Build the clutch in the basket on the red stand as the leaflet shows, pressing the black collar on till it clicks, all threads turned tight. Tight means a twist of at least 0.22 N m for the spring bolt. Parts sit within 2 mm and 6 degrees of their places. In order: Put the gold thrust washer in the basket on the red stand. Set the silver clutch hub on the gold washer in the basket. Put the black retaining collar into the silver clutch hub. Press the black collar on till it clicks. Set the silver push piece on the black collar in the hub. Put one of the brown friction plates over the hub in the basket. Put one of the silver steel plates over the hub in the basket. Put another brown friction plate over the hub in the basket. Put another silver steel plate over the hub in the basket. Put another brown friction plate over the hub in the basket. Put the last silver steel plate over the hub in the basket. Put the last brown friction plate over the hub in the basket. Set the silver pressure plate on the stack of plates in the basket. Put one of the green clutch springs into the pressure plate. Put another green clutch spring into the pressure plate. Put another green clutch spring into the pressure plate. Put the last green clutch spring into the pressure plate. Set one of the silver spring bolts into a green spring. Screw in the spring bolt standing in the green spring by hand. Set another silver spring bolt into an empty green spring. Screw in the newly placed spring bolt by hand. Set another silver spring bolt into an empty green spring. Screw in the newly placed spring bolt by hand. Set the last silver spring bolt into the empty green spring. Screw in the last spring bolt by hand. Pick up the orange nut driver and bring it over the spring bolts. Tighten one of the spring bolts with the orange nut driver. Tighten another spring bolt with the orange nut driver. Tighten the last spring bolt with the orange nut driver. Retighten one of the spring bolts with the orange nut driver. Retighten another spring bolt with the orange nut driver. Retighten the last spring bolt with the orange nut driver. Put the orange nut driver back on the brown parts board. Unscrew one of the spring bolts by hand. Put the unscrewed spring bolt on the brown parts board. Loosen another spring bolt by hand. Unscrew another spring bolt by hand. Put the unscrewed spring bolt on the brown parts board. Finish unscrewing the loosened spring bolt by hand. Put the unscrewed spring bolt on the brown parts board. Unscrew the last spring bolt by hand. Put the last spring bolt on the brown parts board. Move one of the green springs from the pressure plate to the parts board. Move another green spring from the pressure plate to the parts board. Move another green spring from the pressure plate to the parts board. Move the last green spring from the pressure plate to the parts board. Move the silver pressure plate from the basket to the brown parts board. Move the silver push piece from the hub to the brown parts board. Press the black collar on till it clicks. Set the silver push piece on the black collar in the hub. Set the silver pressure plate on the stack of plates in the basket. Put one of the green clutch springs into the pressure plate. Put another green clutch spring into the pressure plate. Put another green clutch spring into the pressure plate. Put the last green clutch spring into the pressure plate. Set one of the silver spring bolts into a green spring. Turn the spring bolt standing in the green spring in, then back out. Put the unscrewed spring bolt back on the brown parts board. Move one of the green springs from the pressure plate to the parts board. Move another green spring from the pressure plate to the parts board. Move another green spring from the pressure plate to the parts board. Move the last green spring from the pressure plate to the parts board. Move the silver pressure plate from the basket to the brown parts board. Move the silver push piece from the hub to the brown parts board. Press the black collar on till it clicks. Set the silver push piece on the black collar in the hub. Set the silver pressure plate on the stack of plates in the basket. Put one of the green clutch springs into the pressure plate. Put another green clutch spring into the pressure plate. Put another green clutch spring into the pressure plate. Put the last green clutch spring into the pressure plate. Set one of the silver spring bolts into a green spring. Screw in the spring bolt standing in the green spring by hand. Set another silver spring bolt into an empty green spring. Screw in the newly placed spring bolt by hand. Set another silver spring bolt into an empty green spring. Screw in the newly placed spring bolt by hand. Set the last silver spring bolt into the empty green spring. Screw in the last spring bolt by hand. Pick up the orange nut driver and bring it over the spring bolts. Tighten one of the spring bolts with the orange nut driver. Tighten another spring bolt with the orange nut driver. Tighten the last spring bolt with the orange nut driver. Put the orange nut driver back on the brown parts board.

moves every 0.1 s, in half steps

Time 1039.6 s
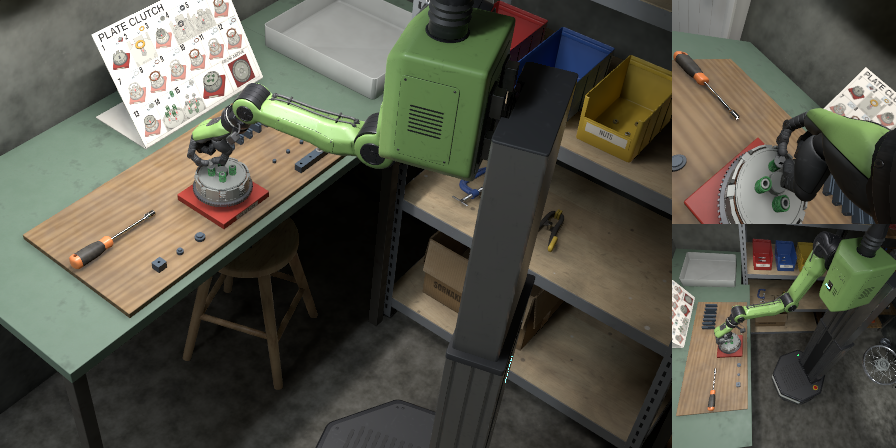C543 R444833658500600500410500543000t511538606i525552608m507545570r490542562e535785623

Ri496494497
hold
hold
Ri498494496
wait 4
Rt502504497i498495496
Rt499499499i501500498
Rt497496500i503503499
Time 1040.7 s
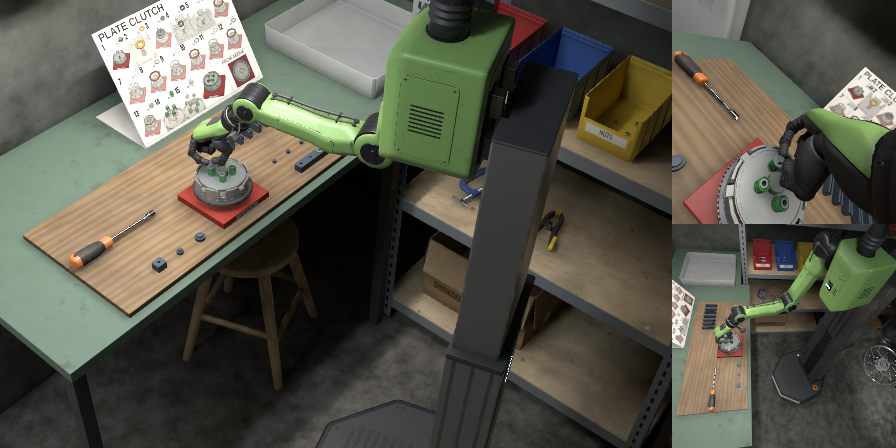C543 R444833658500600500410500543000t512538606i523553608m507545570r490542562e535785623

Ri503504500
Rt501496501i500504501
Rt505497500i496504500
Rt507498500i494503500
Rt499500500i501500500
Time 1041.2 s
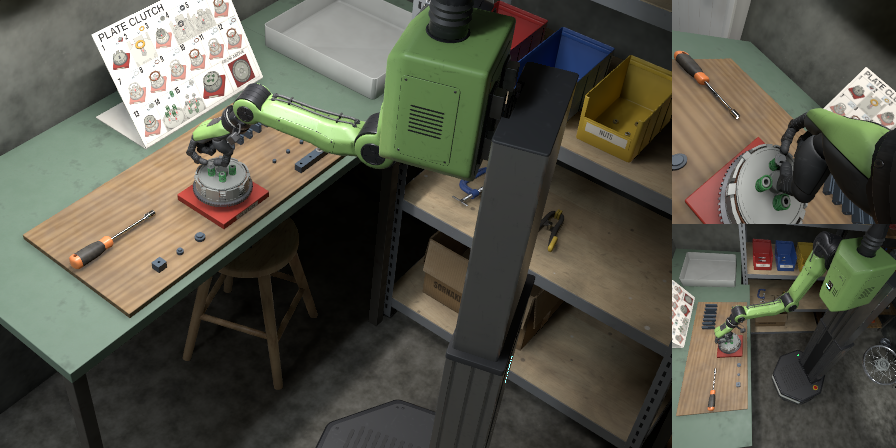C543 R445833658500600500410500543004t514533606i522559608m507545570r490542562e536785623

Rt499500500i500501500m500500502r500499502
Rt502499500i497503500m500499504r500499504
Rt505499500r500499504
Rt504501500i497500500
Ri498499500
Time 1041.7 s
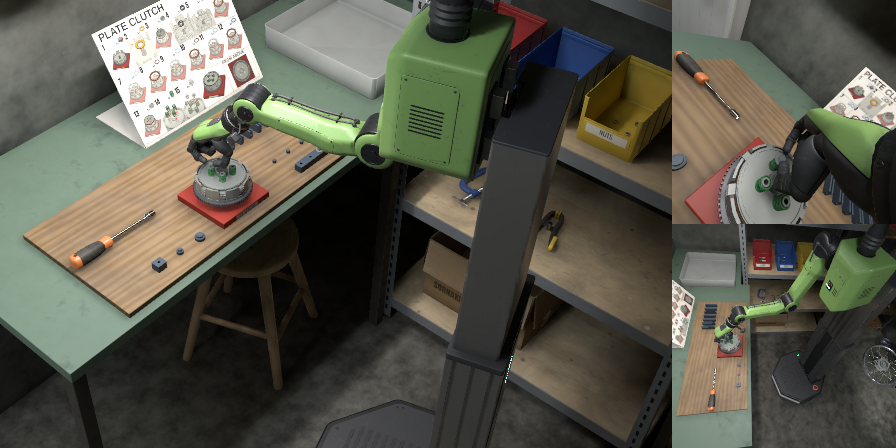C543 R445833658500600500410500543005t517532606i519561608m507544574r490540566e536785623

Ri499499500
hold
Rt500501500
hold
hold
Rt500498500i500503500
Rt500497500
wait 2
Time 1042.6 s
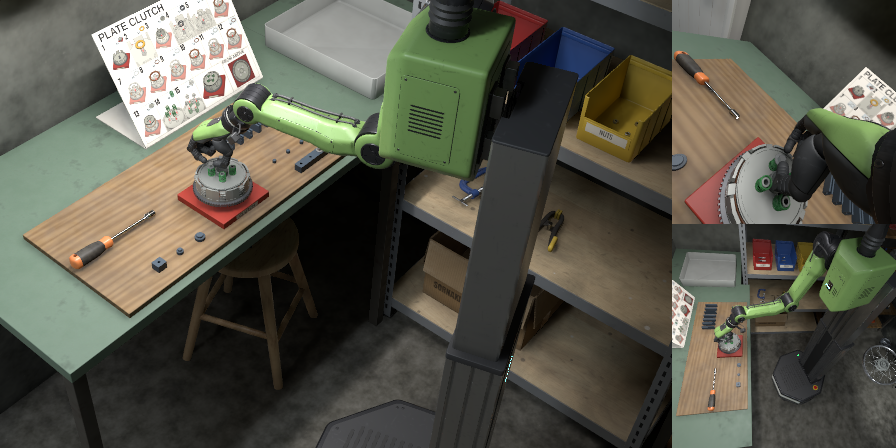C543 R445833658500600500410500543007t517531607i518563608m507544574r490540566e536785623

R500494500
R500482502
R511474509500504500500t500501499i500498499
R536476526500514500500t500504498i500496498m500500499r500500499
R560490543500522500500t500501500i500499500m500500501r500499500
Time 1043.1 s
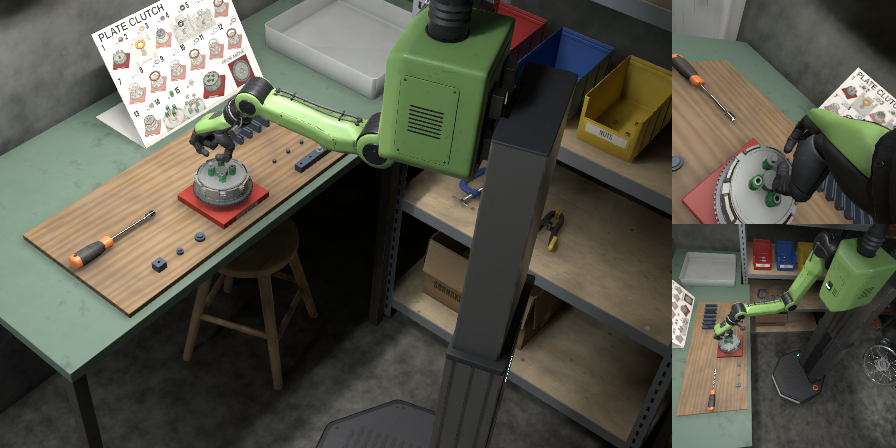C543 R447829660500600500411500546006t517532606i518562607m507544574r490540566e538786624

R577508556500528500500t500503499i500498499m499500500r500500499
R586520561498530500500t501504499i501496499m500500497r500500497
R588526561500532500500t500499500i500499500m499500500r500501500
R587526559500530500500t500498501i500501501m500500501
R587526559500530498500r500500502
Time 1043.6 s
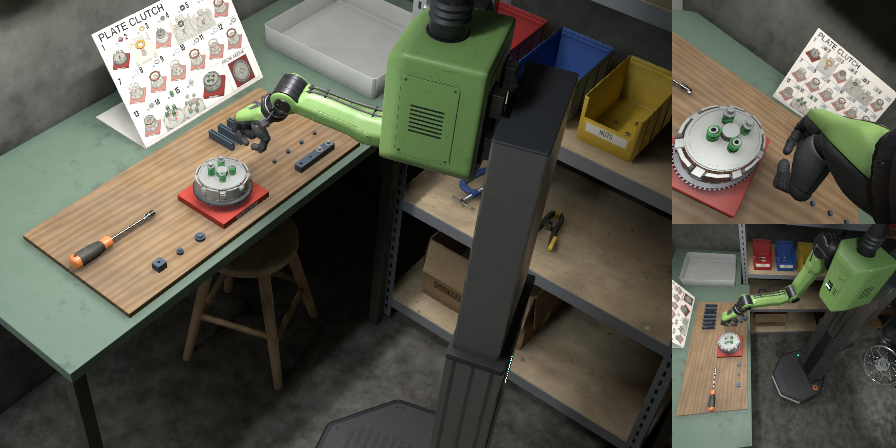C543 R468833675499600499426500568003t518533606i518560607m506543573r490541565e556788632

R590524561500530498500
R589524559500530500500
R589524559500530500500
R591522557500530500500
R589520555502530500500
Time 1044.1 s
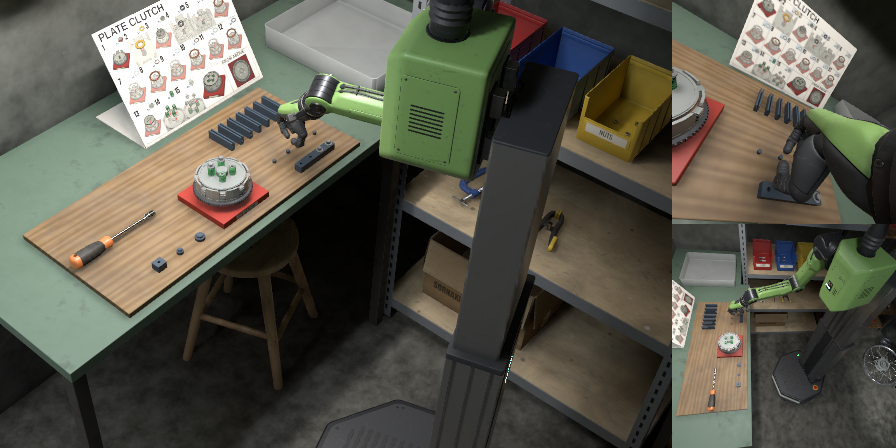C543 R491840689499600499447500585004t518533606i518561608m506543574r490540566e574784642

R585516551502528498500
R573514544502524498500
R552510531500518500500
R531506518500510500500
hold
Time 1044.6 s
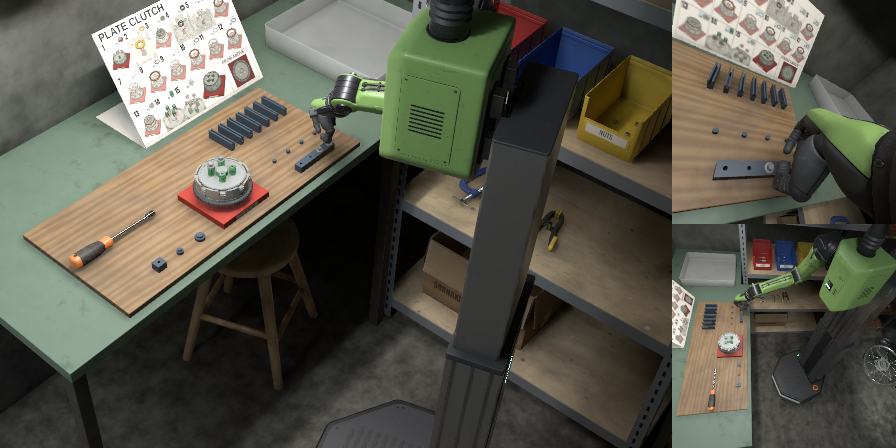C543 R507843699499600500464500593004t518533606i518561608m506543574r490540566e584779647

R504498504
R500498502500500500500
hold
hold
R496510498500496500500
R492524496500492498500
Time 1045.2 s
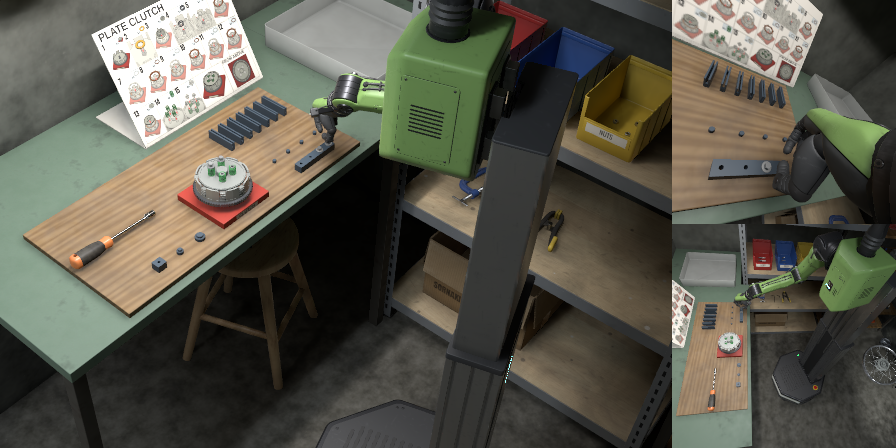C543 R508844699499600500463500593004t518533606i518561608m506543574r490540566e584779647

R492536496500488498500
R492540496500488500500
R494534498500490500500
R498524498500494500500
R500512498500496500500
